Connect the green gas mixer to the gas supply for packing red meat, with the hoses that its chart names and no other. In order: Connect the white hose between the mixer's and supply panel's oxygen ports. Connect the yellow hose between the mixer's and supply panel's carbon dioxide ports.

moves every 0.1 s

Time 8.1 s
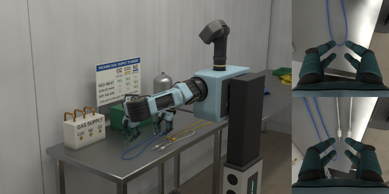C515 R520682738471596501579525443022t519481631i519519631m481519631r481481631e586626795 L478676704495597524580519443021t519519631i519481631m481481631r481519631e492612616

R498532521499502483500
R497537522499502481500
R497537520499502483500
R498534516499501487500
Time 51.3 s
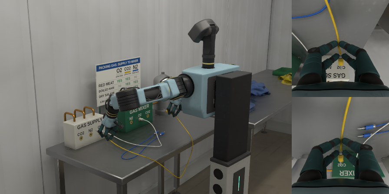C515 R541679815476595520437500423002t518493629i519511629m481512631r481489631e629624822 L445679713475595521437500422001t518504631i519486630m481490629r481511629e480605631

B508502503
B507501502
B506501502
B504501501
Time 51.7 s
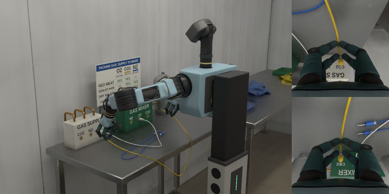C515 R537679816475595520437500422002t518493629i519511629m481512631r481489630e626624824 L442679713475595521437500422001t518504631i519486630m481490629r481511629e478605632

B502500501
hold
hold
hold
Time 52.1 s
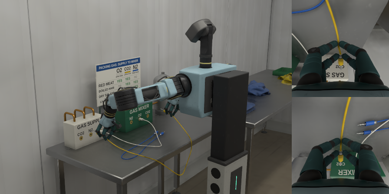C515 R537679816475595520437500422002t518493629i519511629m481512631r481489631e625624824 L442679713475595521438500422001t518504631i519486630m481490629r481511629e478605632

hold
hold
hold
hold
